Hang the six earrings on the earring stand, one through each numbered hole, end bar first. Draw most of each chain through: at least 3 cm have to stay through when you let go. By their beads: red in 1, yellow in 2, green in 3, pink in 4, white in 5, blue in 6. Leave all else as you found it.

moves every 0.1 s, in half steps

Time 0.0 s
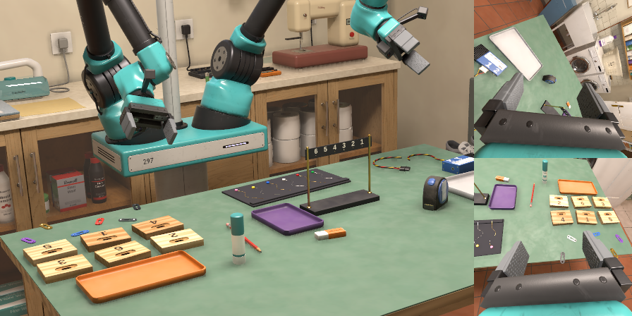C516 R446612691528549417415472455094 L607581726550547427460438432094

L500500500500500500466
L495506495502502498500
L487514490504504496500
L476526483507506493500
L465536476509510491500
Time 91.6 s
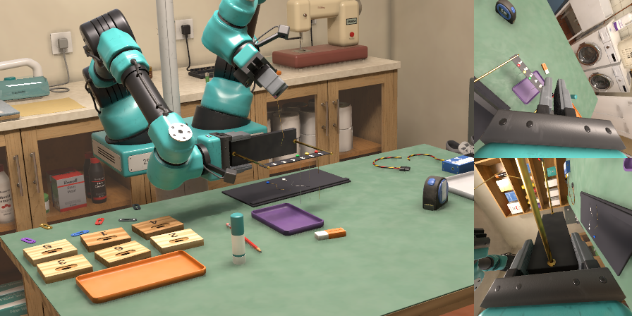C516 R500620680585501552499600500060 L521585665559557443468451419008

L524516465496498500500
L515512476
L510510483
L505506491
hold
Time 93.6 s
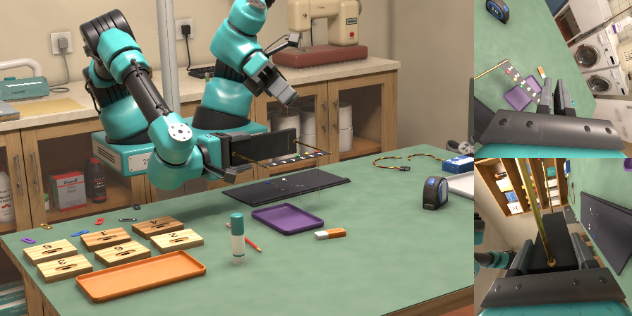C516 R500620680585501552499600500060 L525589658560556442469450419008

hold
hold
hold
hold
hold
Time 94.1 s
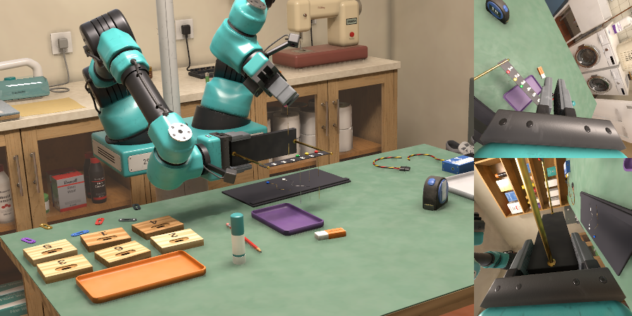C516 R500620680585501552499600500060 L525589658560556442469450419008

hold
hold
hold
hold
hold
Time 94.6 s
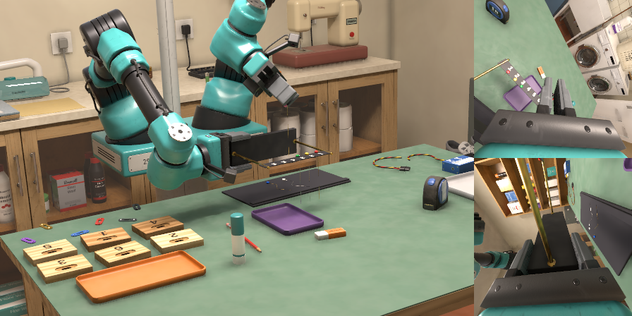C516 R500620680585501552499600500060 L525589658560556442469450419008

hold
hold
L504500500
L506500501
L506502501
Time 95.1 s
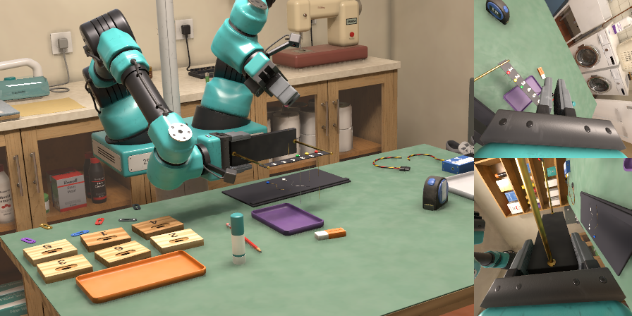C516 R500620680585501552499600500060 L526589658560556442469450419008

hold
hold
hold
L498502500
hold
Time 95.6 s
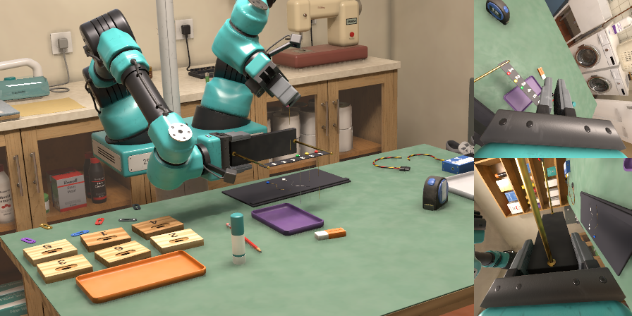C516 R500620680585501552499600500060 L526589658560556442469450419008

hold
hold
hold
hold
hold
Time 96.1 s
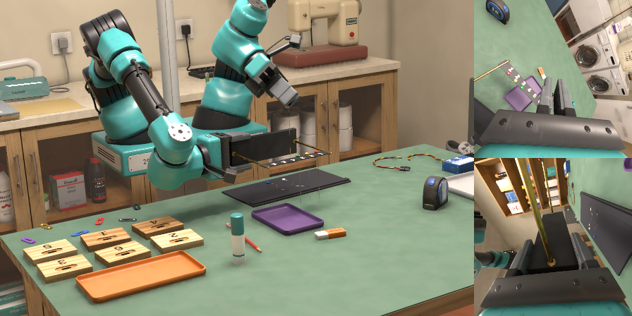C516 R500620680585501552499600500060 L526589658560556442469450419008

hold
L500508500
L500514500
L500518500
L500518500
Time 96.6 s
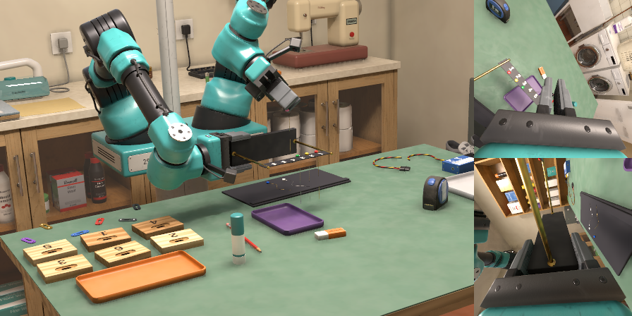C516 R500620680585501552499600500060 L526592658560556442469450419008

L500524500
L500528500
L500534500
L500536500
L500532500
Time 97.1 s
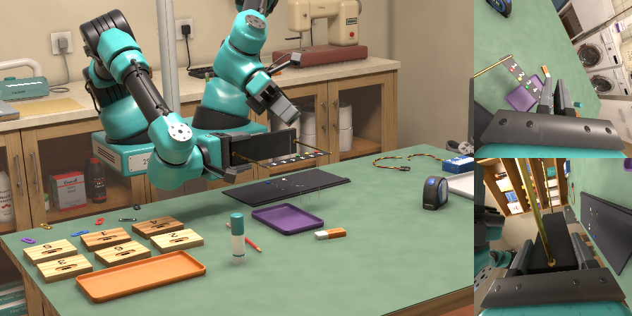C516 R500620680585501552499600500060 L526600658560556442469450419008

L498526500
L500514500
hold
hold
hold
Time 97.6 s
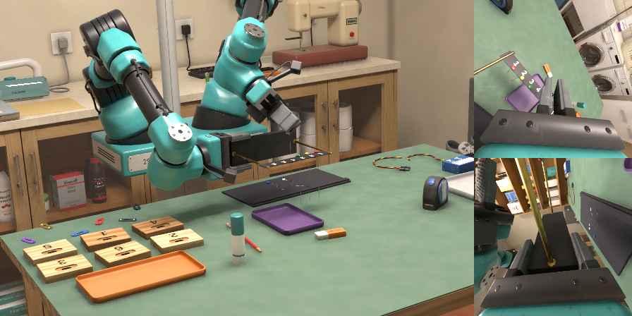C516 R500620680585501552499600500060 L526604658560556442469450419008

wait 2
L500504500502502500500
L500508500506506499500
L500514498513512495500
L498518496517516492500
L498524496519520492500
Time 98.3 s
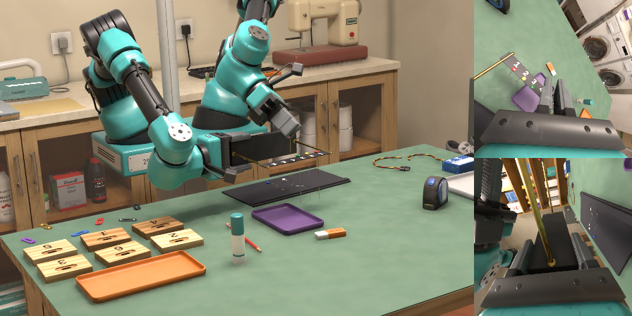C516 R500620680585501552499600500060 L526606658557559443461458418008

L498528496521522490500
L498530498521522490500
L496528498521522492500
L500524498517516494500
L500520496513512495507
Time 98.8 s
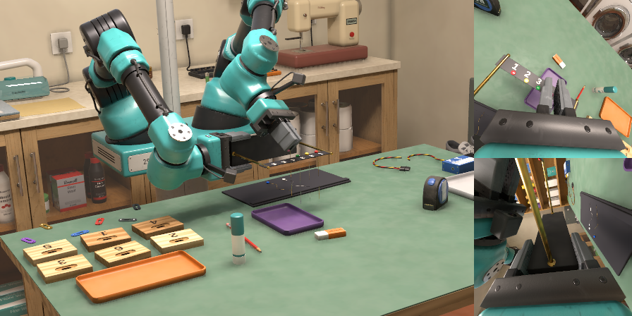C516 R500620680585501552499600500060 L525614657551565444443477421008

L498514498508508497500
L500508500504506496500
L500504500
hold
hold
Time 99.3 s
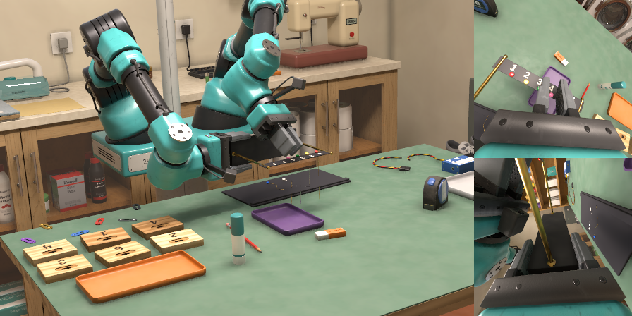C516 R500620680585501552499600500060 L525616657550567445438482423015

hold
hold
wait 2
L498492504
L497484512
L497476528502500500500
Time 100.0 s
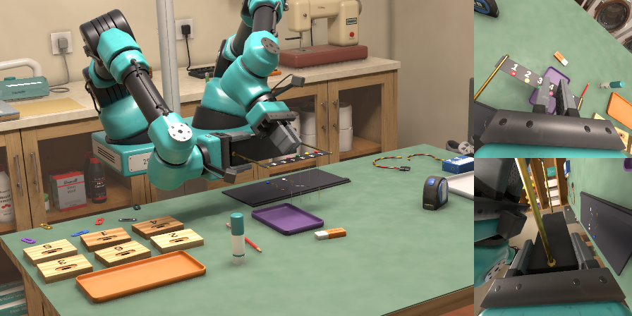C516 R500620680585501552499600500060 L525614658550567444438482423015

L497474542502502498515
L499472560502504498500
L501476577504504496500
R500498502 L505478591504504496500
L508484600505504495500
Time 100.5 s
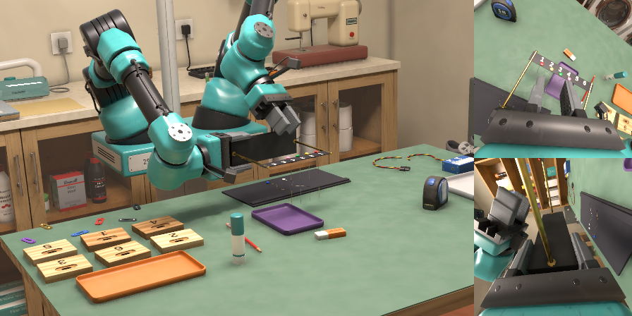C516 R500620680585501552499600500060 L525608676550567444435485425030

L510486604507504495500
L508490604507506495500
L508496600507506495500
L505504593506504497500
L503520577504504496500
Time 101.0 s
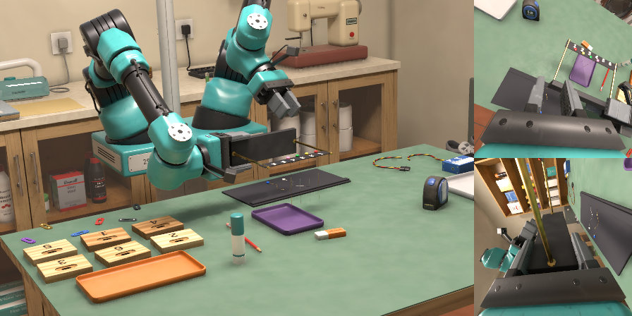C516 R500620680585501552499600500060 L527606703550567445431492428030

L501538563505504495500
L497562546504504496500
L492580533504502496500
L489594521504502496500
L488600515504504496500
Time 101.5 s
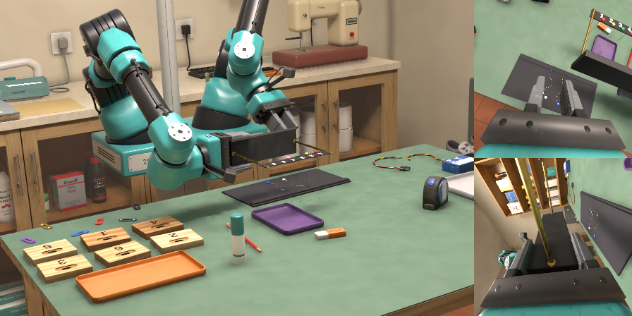C516 R500620680585501552499600500060 L526623715550567445428497430030

L491592511
L491574507502502498500
L493556507
L495536505
L496518502500500498500
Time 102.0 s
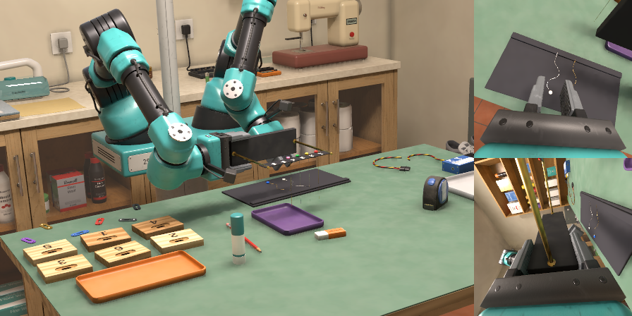C516 R500620680585501552499600500060 L524642717550567446427499432030

L498506500
hold
hold
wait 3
L502508498500500500488
L505518495
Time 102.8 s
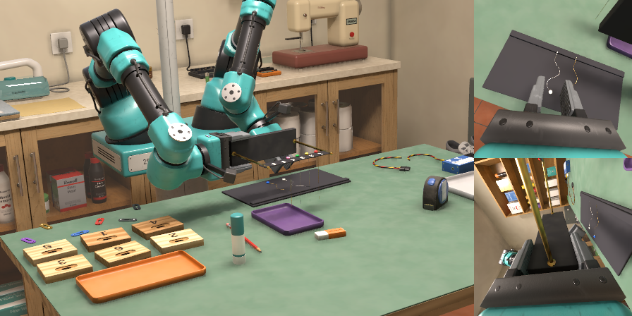C516 R500620680585501552499600500060 L524643717551567446427500432030

L505522495
L502520496
L502514498
L502510500
L500508500
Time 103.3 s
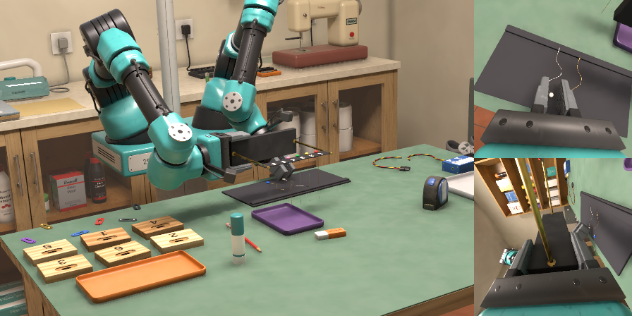C516 R500620680585501552499600500060 L525648716551567446427500432018

L500506500
hold
hold
L500502500500500500490
hold
hold
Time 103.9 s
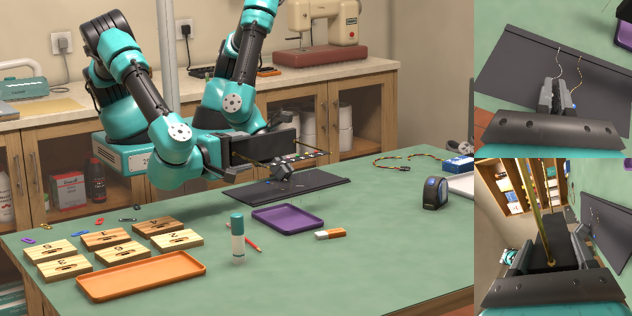C516 R500620680585501552499600500060 L525648716551567446427500432008

hold
hold
L500502500500500502497
hold
hold
L500500500
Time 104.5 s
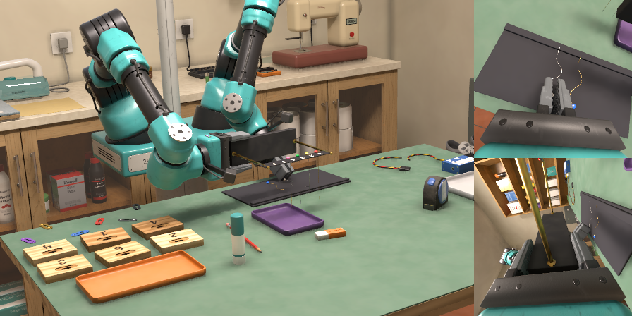C516 R500620680585501552499600500060 L525648716550567445427500432007

L500494500
L500484500
L500472500498498502500
L500456500494494503500
L500440500491492505500
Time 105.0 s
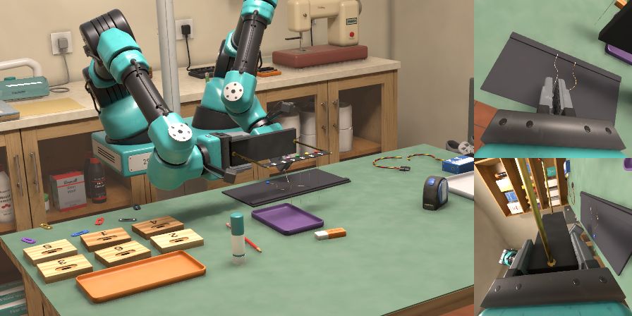C516 R500620680585501552499600500060 L525641716551566445429496430007

L500426498491490505500
L502414498489488507500
L502404498485486510500
L502396498483484510500
L500396496483482510500
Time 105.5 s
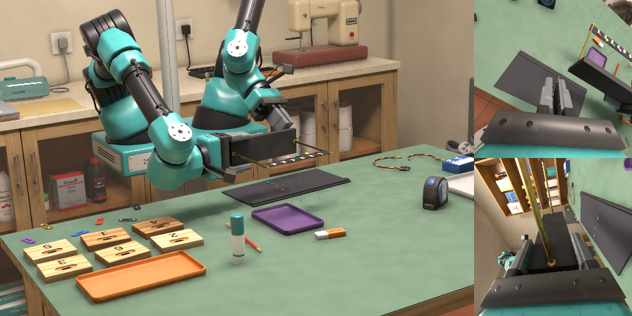C516 R500620680585501552499600500060 L525615716553563443440481423007

L501396490483482510500
L502402482485484510500
L499406476485484510500
L498418464485486508500
L496428449487488507500
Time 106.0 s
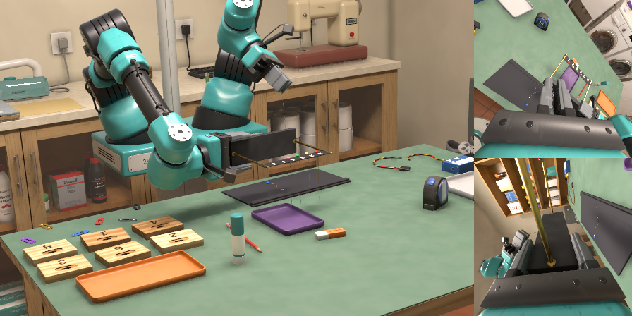C516 R500620680585501552499600500060 L525590708556559442454464419007

L496436435489488507500
L495448425489490505500
L494462417491492505500
L490472412491494505500
L490488410492494503500
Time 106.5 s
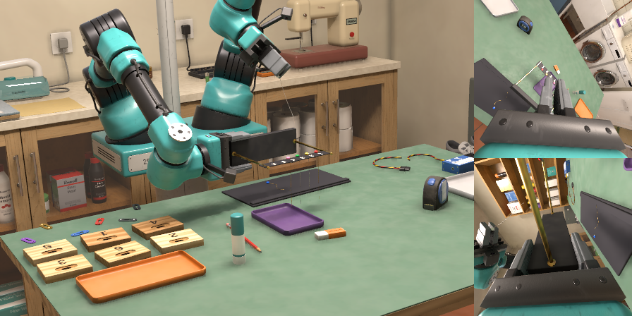C516 R500620680585501552499600500060 L523578686558558442464455418007

L491500408494494501500
L490512410494496501500
L492522416494496501500
L493530427496498502500
L494532433496498502500
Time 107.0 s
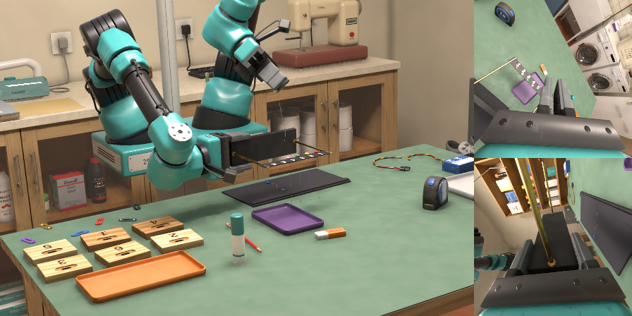C516 R500620680585501552499600500060 L520583664559557443468451419007

L496528445
L497526459498498500500
L497520473
L498516484
L499508492
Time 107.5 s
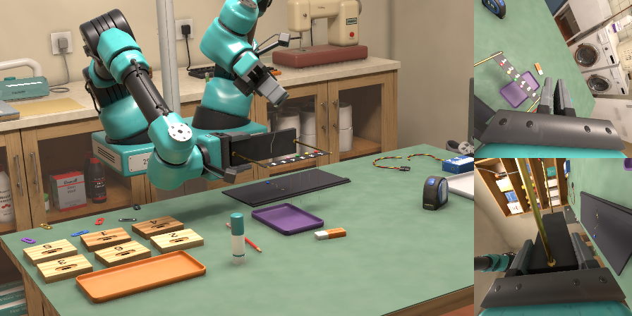C516 R500620680585501552499600500060 L520588655560556443469450419007

L498506496
hold
hold
L500500500
hold
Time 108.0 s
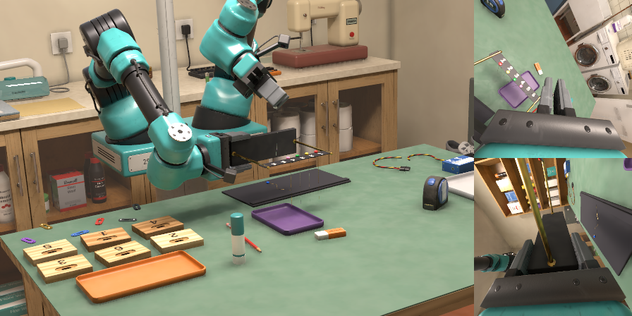C516 R500620680585501552499600500060 L519589655560556443469450419007

hold
hold
hold
hold
hold
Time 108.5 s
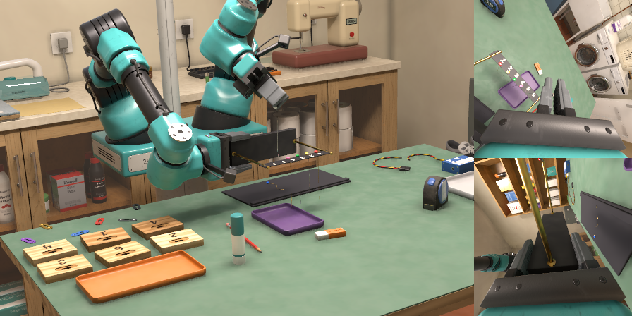C516 R500620680585501552499600500060 L519589655560556443469450419007

hold
hold
hold
hold
hold
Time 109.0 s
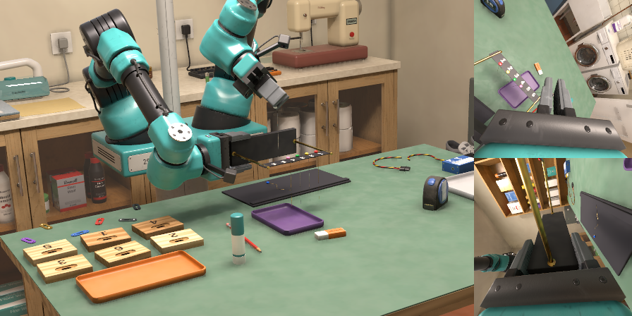C516 R500620680585501552499600500060 L519589655560556443469450419007

hold
hold
hold
hold
hold
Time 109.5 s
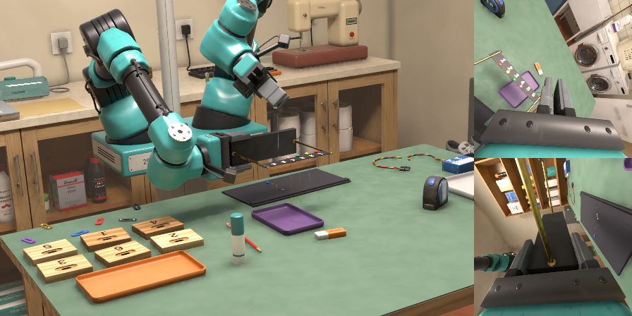C516 R500620680585501552499600500060 L519589655560556443469450419007

hold
hold
hold
hold
hold
